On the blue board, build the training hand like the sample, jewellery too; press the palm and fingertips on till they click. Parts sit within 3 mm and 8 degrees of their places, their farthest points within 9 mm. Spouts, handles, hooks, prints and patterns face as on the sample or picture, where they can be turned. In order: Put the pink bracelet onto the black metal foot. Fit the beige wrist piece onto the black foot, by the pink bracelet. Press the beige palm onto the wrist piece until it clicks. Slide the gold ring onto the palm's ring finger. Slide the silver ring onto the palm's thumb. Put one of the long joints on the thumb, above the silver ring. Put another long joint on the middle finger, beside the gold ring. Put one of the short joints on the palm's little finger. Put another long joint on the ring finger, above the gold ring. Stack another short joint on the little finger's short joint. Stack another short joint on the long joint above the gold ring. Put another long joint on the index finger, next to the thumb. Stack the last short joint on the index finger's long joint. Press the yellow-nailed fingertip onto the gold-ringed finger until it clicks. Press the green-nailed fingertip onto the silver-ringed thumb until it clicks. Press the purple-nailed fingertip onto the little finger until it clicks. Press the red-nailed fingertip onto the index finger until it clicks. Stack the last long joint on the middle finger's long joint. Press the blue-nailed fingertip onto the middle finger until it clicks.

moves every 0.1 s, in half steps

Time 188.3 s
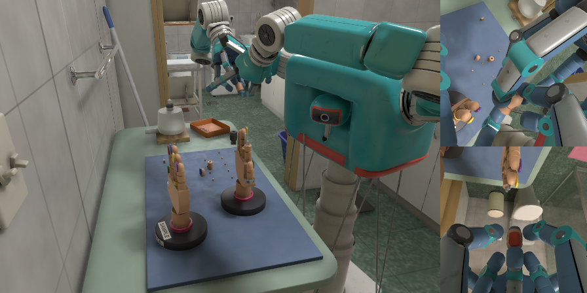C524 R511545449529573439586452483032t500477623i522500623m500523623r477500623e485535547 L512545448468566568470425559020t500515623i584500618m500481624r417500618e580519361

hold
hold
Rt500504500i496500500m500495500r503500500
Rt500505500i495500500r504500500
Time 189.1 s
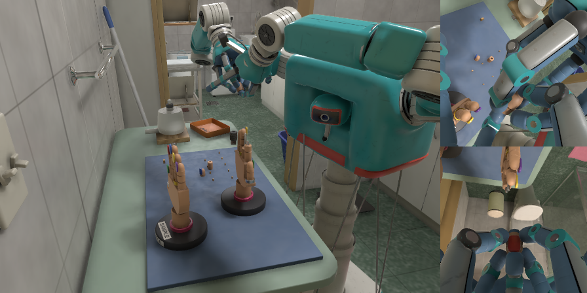C524 R511546448529574439586452483017t500485623i517500624m500515624r483500623e485536546 L512545448468566568471425559020t500515623i584500618m500481624r417500618e580519361

Ri499500500m500494499r505500500
Rt500500499i500500499r505500500
Rm500499499r505500500
Rt500500499m500500499r505500500
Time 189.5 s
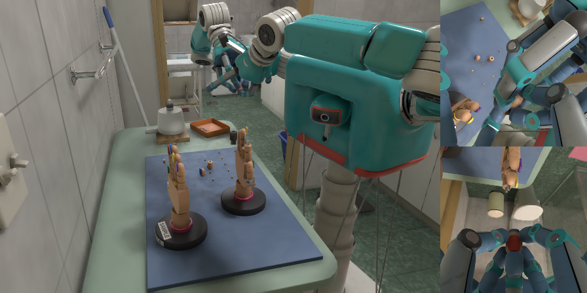C524 R511546448529573439586452483015t500484623i517500623m500513624r488500623e485536546 L512545448468566568471425559020t500515623i584500618m500481624r417500618e580519361

Rr505500500
Rt500503499i496500498m500495498r503500498
Rt500506497i490500496m500490495r508500495
Rt500507497i489500495m500488495r509500494
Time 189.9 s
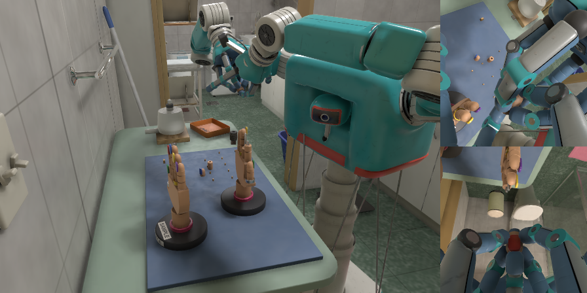C524 R511546448529573439586452483013t500486623i516500623m500512623r489500623e485536546 L512545448468566568471425559020t500515623i584500618m500482624r417500618e580519361

Rm500490495
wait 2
Rr508500496 Lt500497499m500504499
Lt500499500m500501500
Lt500502500m500499500
Rt500504498i494500497m500494497r505500497 Lt500503500m500497500
Rr505500498 Lt500504499m500496499
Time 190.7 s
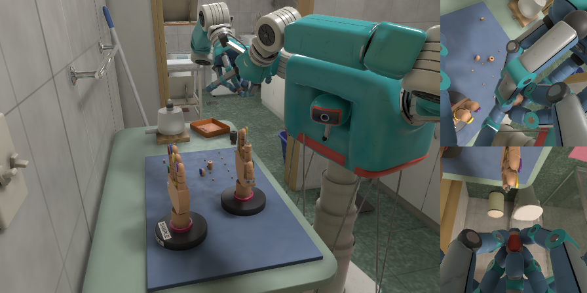C524 R511546448529574439586452483012t500486623i516500623m500511623r490500622e485536546 L512545448468566568471425559023t500517624i584500618m500480625r417500618e580519361

Lt500508499i503500498m500493499r496500498
Rr505500498 Lt500512500i508500495m500491499r492500495
Li509500493r491500494
Li508500494r491500494
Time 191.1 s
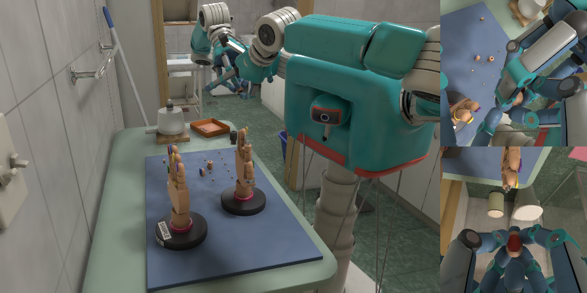C524 R511546448529574439586452483012t500486623i516500623m500511623r489500623e485536546 L512545448468566568471425559043t500528623i590500614m500472623r411500614e580519361

Li506500495r494500495
Lr496500497
hold
Li502500498r498500499
hold
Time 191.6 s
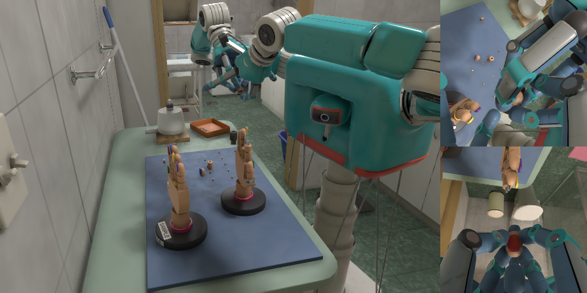C524 R511546448529573439586452483012t500486623i516500623m500511623r489500623e485536546 L512545448468566568471425559046t500530623i594500610m500470623r404500609e580519361

hold
L507490493r499500499
L510480482
L517466468
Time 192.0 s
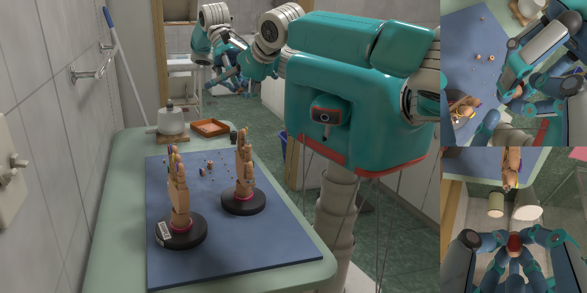C524 R511546448529573439586452483012t500486623i516500623m500511623r489500623e485536546 L513543445468566568471425559046t500530623i595500610m500470623r405500610e582519360

R503498500501500499500 L523458457
R503494500503502497500 L527456450499500499500
R503492497507508496500i494499498m499493497r504499498 L529460446494500497500
R504494493513514493500 L533480436485500492500
